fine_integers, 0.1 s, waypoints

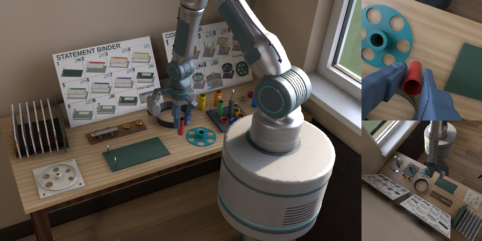R 406 171 75, 1 0 -100, -10 99 0, 23. Base. Camera -826 689 1076, 74 -32 -59, -37 -93 3
40615,17088,7509,-1573,31263,38,2301,0,0,0

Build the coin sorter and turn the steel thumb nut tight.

41709,9552,10108,1865,31332,47,1527,32,-84,0
